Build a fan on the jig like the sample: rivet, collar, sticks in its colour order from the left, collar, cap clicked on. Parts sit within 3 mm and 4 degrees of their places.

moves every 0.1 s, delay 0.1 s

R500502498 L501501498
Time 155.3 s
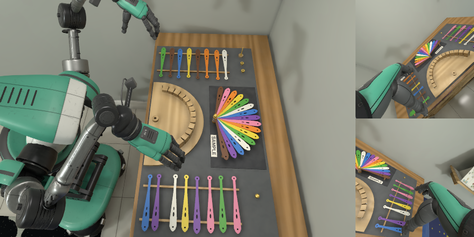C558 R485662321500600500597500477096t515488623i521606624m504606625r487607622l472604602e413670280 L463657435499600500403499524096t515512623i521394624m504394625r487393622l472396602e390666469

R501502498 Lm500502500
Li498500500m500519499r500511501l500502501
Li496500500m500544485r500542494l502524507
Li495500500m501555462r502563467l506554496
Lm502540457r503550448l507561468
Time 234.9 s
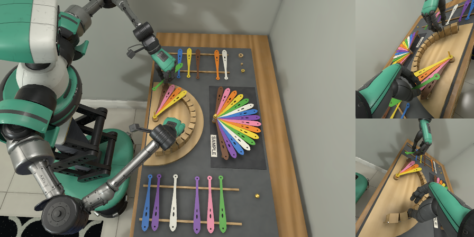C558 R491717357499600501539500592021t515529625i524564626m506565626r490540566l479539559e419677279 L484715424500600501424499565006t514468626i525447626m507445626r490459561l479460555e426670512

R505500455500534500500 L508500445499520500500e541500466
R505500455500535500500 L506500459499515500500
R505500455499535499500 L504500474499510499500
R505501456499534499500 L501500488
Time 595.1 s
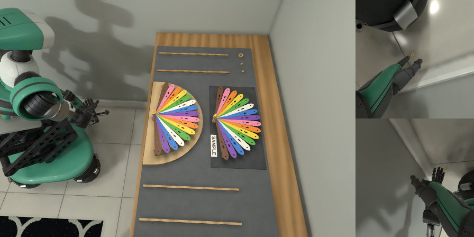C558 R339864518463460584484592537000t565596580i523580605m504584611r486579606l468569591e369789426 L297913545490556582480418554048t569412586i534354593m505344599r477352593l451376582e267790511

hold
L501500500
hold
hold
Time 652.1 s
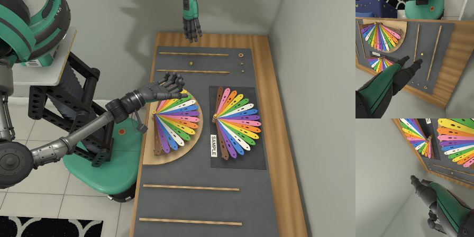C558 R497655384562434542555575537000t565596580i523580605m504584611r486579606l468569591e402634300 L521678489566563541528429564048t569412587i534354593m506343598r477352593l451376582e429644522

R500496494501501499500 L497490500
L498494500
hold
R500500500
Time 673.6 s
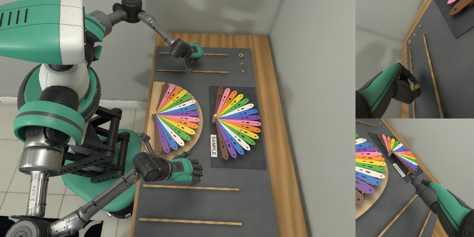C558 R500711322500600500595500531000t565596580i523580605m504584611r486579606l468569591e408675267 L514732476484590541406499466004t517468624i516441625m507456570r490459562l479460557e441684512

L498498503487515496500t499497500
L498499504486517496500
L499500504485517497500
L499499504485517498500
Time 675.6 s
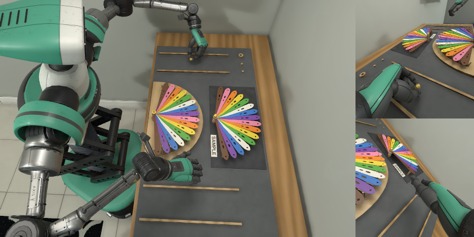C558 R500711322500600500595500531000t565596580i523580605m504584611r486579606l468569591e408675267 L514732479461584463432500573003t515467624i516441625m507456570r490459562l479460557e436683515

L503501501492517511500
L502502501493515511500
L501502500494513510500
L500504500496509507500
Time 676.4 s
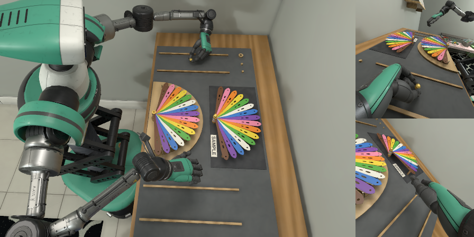C558 R500711322500600500595500531000t565596580i523580605m504584611r486579606l468569591e408675267 L515734480437571467453500588003t515467624i516441625m507456570r490459562l479460557e457688497

L500503500
hold
hold
hold
hold
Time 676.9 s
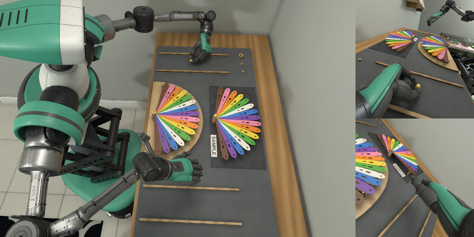C558 R500711322500600500595500531000t565596580i523580605m504584611r486579606l468569591e408675267 L515735479437571467453500588003t515467624i516441625m507456570r490459562l479460557e458688497

L499501500
L499503500
L500505500
L500505500
L500505500
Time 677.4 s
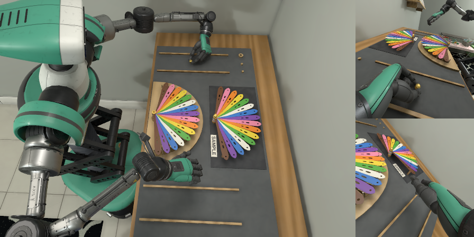C558 R500711322500600500595500531000t565596580i523580605m504584611r486579606l468569591e408675267 L515737480437571467453500588003t515467624i516441625m507456570r490459562l479460557e458689496

L500504500
Li500502500
Lt500499500i500501500
Lt499501500i500499500
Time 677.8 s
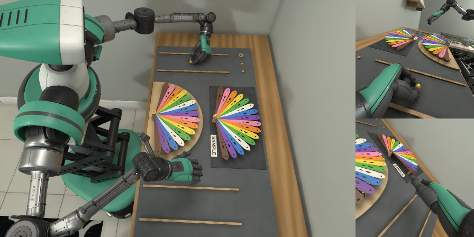C558 R500711322500600500595500531000t565596580i523580605m504584611r486579606l468569591e408675267 L515738480437571467453500588003t516467624i516441626m507456570r490459562l479460557e459689495

Lt499502500
Lt499503500i500498500
L499501500t499504500i499497500
Lt499506500i499494499m500500501r500500501
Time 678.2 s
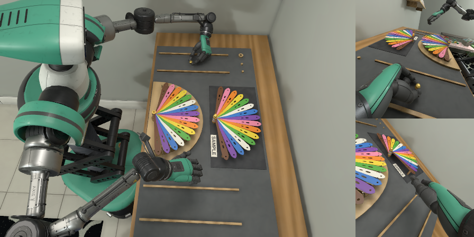C558 R500711322500600500595500531000t565596580i523580605m504584611r486579606l468569591e408675267 L515738479437571467453500588005t516468624i516439625m507456570r490459562l479460557e459689495

Lt499507501i499493500m500500502r500500502l500500501
Lt498507501i499493500
Lt498506501i499494501m500500502r500500502l500500502
Lt498506500
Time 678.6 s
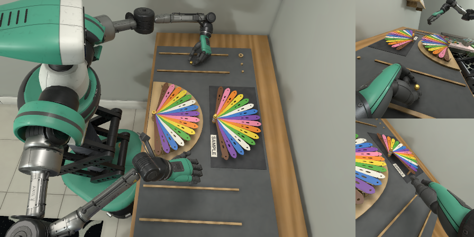C558 R500711322500600500595500531000t565596580i523580605m504584611r486579606l468569591e408675267 L515738479437571467453500588012t516472624i515433625m507456573r490459564l478460558e458689495

Lm500500502l500501501
Lt498505500r500501501
Lt499499500i500501500
Lt499497500i500502500m500500498r500500499l501500499
Lt499496500r500500498l501500498
Lm500500497r500500498
Li500503499r500500498
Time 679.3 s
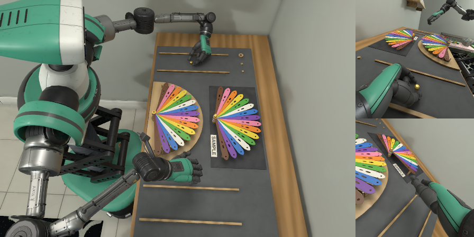C558 R500711322500600500595500531000t565596580i523580605m504584611r486579606l468569591e408675267 L515738480437571467453500588014t516474624i515433626m507456572r490460564l479461558e458689495

hold
L500500500
L500497500t499500500i500498500m499500502r500500502l500500502
L500491500i500498501
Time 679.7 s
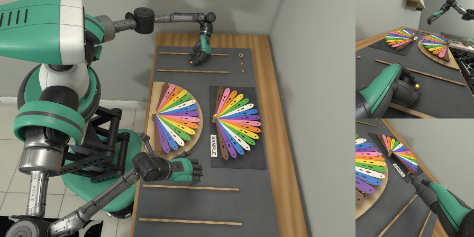C558 R500711322500600500595500531000t565596580i523580605m504584611r486579606l468569591e408675267 L515738480437571467453500588011t516472624i515436625m507456571r490460563l479461557e458689496

L500485500m500500502
L499480500m500500502r500500502l500500501
L499477500
L500479500500499499500
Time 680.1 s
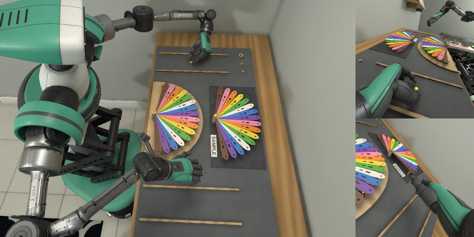C558 R500711322500600500595500531000t565596580i523580605m504584611r486579606l468569591e408675267 L515732480437571467453500588012t515472624i515433626m506457574r490460566l479461559e456687499

L500482500501498498500
L499486501504494494500
L498488501507490489500e465489533
L496487501511485484500
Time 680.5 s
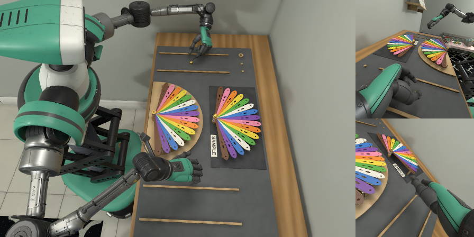C558 R501711322500600500595500531000t565596580i523580605m504584611r486579606l468569591e408675267 L515725480443575467448499586012t515472624i515433626m506457574r490460566l479461560e448684507

L495485499514481481500
L495484499517479480500
L496485498518479480500
L497486497520479482500
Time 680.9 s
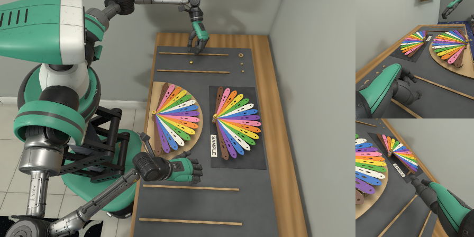C558 R500711322500600500595500531000t565596580i523580605m504584611r486579606l468569591e408675267 L514720480473593474428499569012t515472624i515433626m506457574r490460566l479461560e427676520

L497487496520480484500
L497489496517484488500
L498492497512489491500
L499495499507494495500
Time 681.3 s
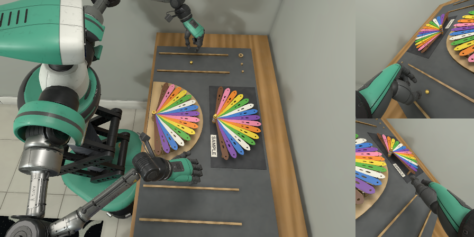C558 R500711322500600500595500531000t565596580i523580605m504584611r486579606l468569591e408675267 L514716479497600496413499549012t515472624i515433626m506457574r490460566l479461560e416672523

L500498500
L500500500501499500500
hold
hold
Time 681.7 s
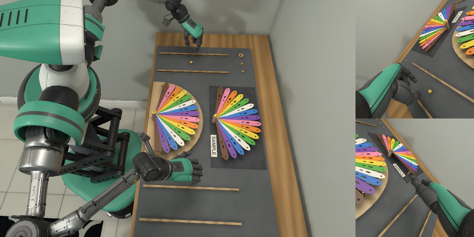C558 R500711322500600500595500531000t565596580i523580605m504584611r486579606l468569591e408675267 L514715479500600500411500545012t515472624i515433626m506457574r490460566l479461560e416672523

hold
R501500500
R502500500 L502500501 B498500500
R504499500 L504500501 B496500500
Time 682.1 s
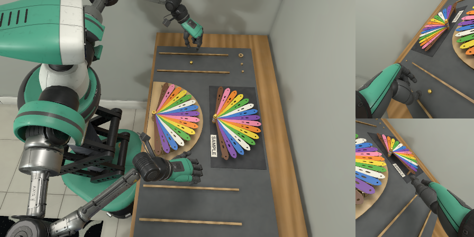C558 R501711322500600500595500531000t565596580i523580605m504584611r486579606l468569591e408676267 L514715479500600500411500545012t515472624i515433626m506457574r490460566l479461560e416672523

R506499500 L506499500 B494500500
R507499500 L507498500 B492500499
R510500500 L509499500 B490500499
R512500500 L511500500 B488500499
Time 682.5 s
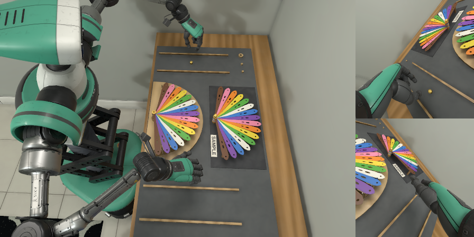C558 R501711322499600500595501531000t565596580i523580605m504584611r486579606l468569591e408682269 L515715479500600500411500546012t515472624i515433626m506457574r490460566l479461560e416673522

R513499501 L512500500 B487500500
R514499501500500499500 L513499500 B486500499
R515499500 L514499500 B485500499
R516500500 L515499500 B484500499
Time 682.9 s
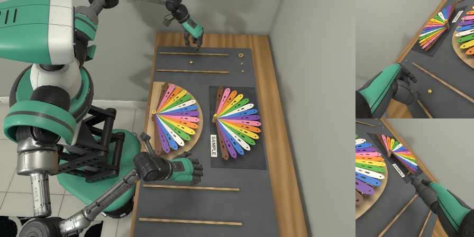C558 R501711322500600500595500531000t565596580i523580605m504584611r486579606l468569591e409688271 L515715479500600500411500546012t515472624i515433626m506457574r490460566l479461560e416674521

R517499500 L516499500 B483500499
R517499501 L516499501 B483500499
R518499500 L516500501500499500500 B483500499
R517500500 L516500501 B483500499
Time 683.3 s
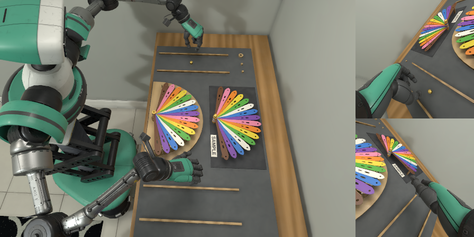C558 R501711322500600500595500531000t565596580i523580605m504584611r486579606l468569591e409693275 L514715479500600500411500546012t515472624i515433626m506457574r490460566l479461560e415676519

R517500500 L516500500 B483500499
R516500501 L514499500e513499494 B484500499
R514499500 L513499500 B486500499
R513499500 L513499500 B487500499
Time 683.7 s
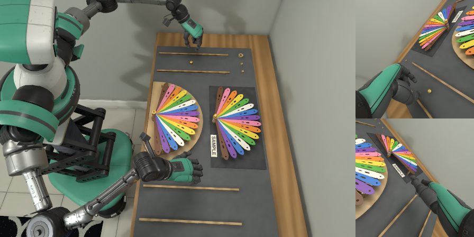C558 R500711322500600500595500531000t565596580i523580605m504584611r486579606l468569591e408695279 L514715479500600500411500546012t515472624i515433626m506457574r490460566l479461560e414676517

R512500500 L511501500 B488500500
R511501500 L510500500 B490500500
R508499500 L507499500 B492500500
R506500500 L506500500 B494500499
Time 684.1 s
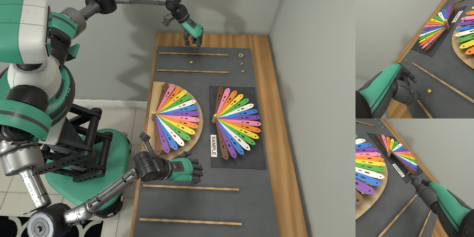C558 R500711322500600500595500530000t565596580i523580605m504584611r486579606l468569591e407696281 L514715479500600500411500546012t515472624i515433626m506457574r490460566l479461560e414677515

R504500500500499500500 L504500501 B495500500
hold
hold
hold
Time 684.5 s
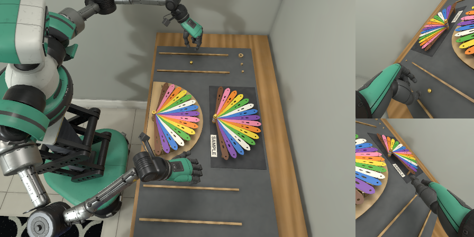C558 R500711322500600500595500531000t565596580i523580605m504584611r486579606l468569591e407696282 L514715480500600500411500546012t515472624i515433626m506457574r490460566l479461560e413677514

R501500500
hold
hold
hold
Lt500503501i500497501
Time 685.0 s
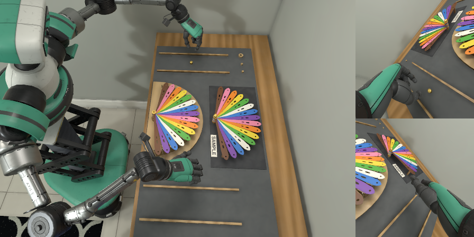C558 R500711322500600500595500531000t565596580i523580605m504584611r486579606l468569591e407696282 L514715480500600500411500546012t515472624i515433626m506457574r490460566l479461560e413677514

Lt500511502i499488502
Lt499525502i499478502
Lt500530499i500474499
Lt501527497
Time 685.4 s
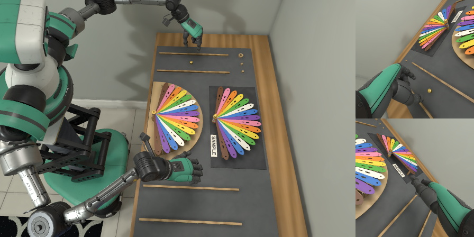C558 R500711322500600500595500531000t565596580i523580605m504584611r486579606l468569591e407696282 L514715480500600500411500546046t515495627i514411628m506456574r490460566l479461560e413677514

Lt501517497i501489498
Lt500509498i500491498
Li500491498
Lt500498501i500496499
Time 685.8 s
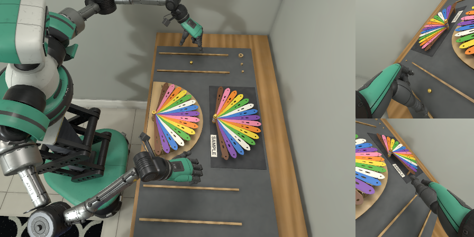C558 R500711322500600500595500531000t565596580i523580605m504584611r486579606l468569591e407696282 L514715480500600500411500546068t515512623i515400626m506456574r490460566l479461560e413677514

Lt500492501i500504500
Lt500489501i500510500
L500500500499499500500t500487501i500511498
L500500500498498501500i500510491
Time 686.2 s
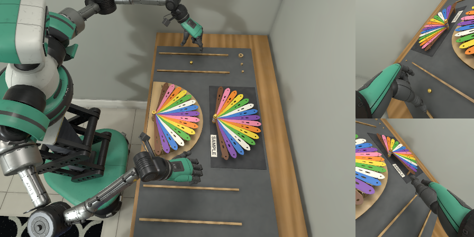C558 R500711322500600500595500531000t565596580i523580605m504584611r486579606l468569591e407696282 L514715479500600500411500545053t515501626i515410625m506456574r490460566l479461560e413677514

L500499501498497501500i500511484
L500499500498497501500t500499497i501510485
L500499500498497501500t500495493i501510491
L500500500497497501500t500490485i501510497
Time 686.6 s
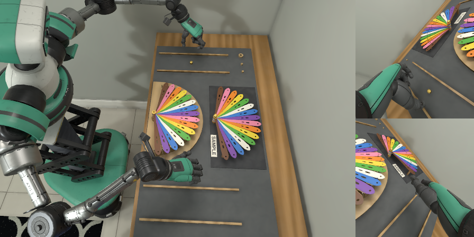C558 R500711322500600500595500531000t565596580i523580605m504584611r486579606l468569591e407696282 L514715479498600497409500541039t516494623i516424608m506456574r490460566l479461560e413677514

L500500501497496501500t500489484i500506499
L500500501497496501500t501490488i501505500
L499500500497497501500t501491495i500503500
L499500500497497501500t501490498
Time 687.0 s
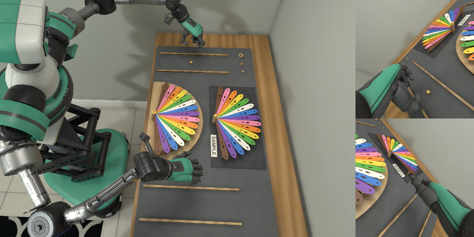C558 R500711322500600500595500531000t565596580i523580605m504584611r486579606l468569591e407696282 L514715479497600492407500537021t517480607i517432608m506456574r490460566l479461560e413677514

L500500501497496501500t500500499m500500499r500500499l500500499
L500499501497496501500m500500499l501500500
L500500500497497501500t500499500m500500501
L500500500497497501500t500498500m500500501l500500501
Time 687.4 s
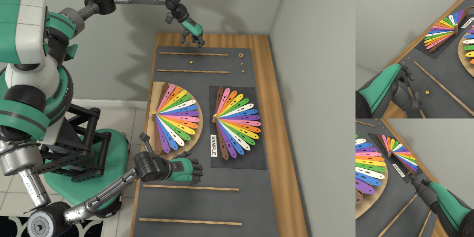C558 R500711322500600500595500531000t565596580i523580605m504584611r486579606l468569591e407696282 L514715479496599488405500532019t517479606i517432608m506456574r490460566l479461559e412678515

L500500500497496501500t500497500
L500499501498496501500i500502500
L499501501498497501500i500502499m500500498r500500499l500500498
L499504501497497501500t501497500i500501500m500500499r500500501l501500500
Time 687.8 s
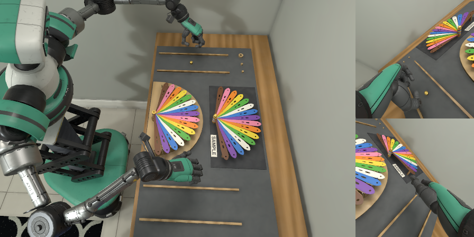C558 R500711322500600500595500531000t565596580i523580605m504584611r486579606l468569591e407696282 L514715479495599484404500527015t517476606i517434608m506457574r490460565l479461560e412678515

L500515500497497501500t500499500i500501500r499500500l500500499
L500527500497496500500i500499500m500500501r500500501l500500501
L500538500497497500500t500499500i500499500
L500542501498497500500
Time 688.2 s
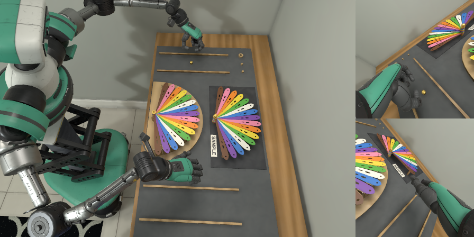C558 R500711322500600500595500531000t565596580i523580605m504584611r486579606l468569591e407696282 L514725479496598480403500523014t517474606i517433608m506457574r490460566l479461560e411680515

L500536500499498501500
L500524500499499500500
L500510500
L499503500
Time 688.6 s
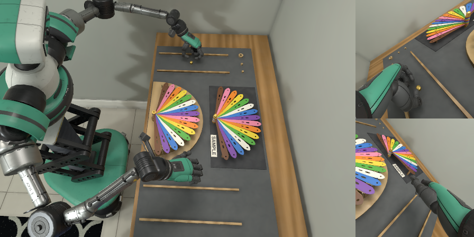C558 R500711322500600500595500531000t565596580i523580605m504584611r486579606l468569591e407696282 L514736479495597478402500521013t517473606i517433608m506457574r490460566l479461560e411684515

hold
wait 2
L500500500
L500502500
L500506499
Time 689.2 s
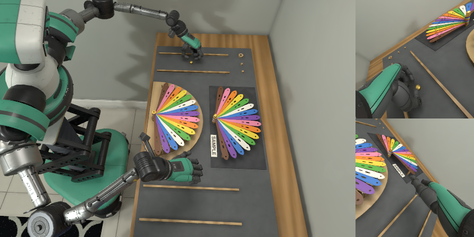C558 R500711322500600500595500531000t565596580i523580605m504584611r486579606l468569591e407696282 L514736479496597478402500521013t517473606i517433608m506457574r490460566l479461560e411684515

L500510499
L501512499
L500512500
L500509500
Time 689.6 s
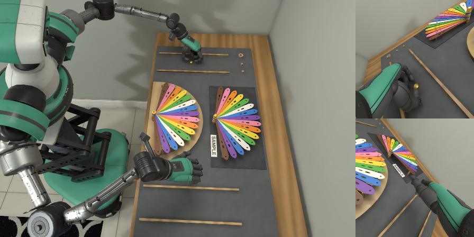C558 R500711322500600500595500531000t565596580i523580605m504584611r486579606l468569591e407696282 L514741479496597478402500521013t517473606i517433608m506457574r490460566l479461560e411685514

L500505500
L500502500
hold
hold
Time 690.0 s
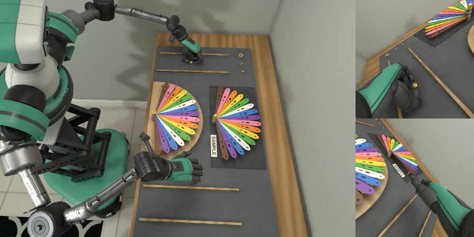C558 R500711322500600500595500531000t565596580i523580605m504584611r486579606l468569591e407696282 L514742479496597478402500521013t517473606i517433608m506457574r490460566l479461560e411686514

Lt500498500i500503500
Lt500495500i500505500
hold
Li501505500
Li501505500
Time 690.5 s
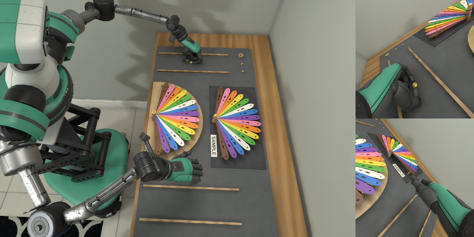C558 R500711322500600500595500531000t565596580i523580605m504584611r486579606l468569591e407696282 L514742479496597478402500521007t517469606i518437608m506457574r490460566l479461560e411686514

Lt501499500i501505500
Lt500498500i500505500
Lt500500499i500501499r500500499l500500499
Lt500499499i500501498m500500497r500500497l500500497
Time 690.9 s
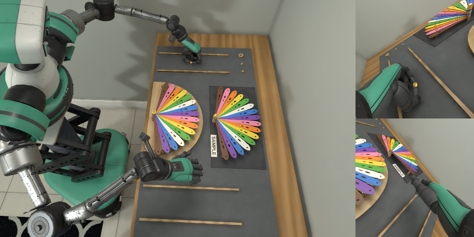C558 R500711322500600500595500531000t565596580i523580605m504584611r486579606l468569591e407696282 L514742479496597478402500521004t517468607i518442609m506457574r490460566l479461560e411686514

Lt501498499i501503498l501500497
Lt500497499m500500497r500500497
Lm500500497r500500497l501499498
Lm500500497
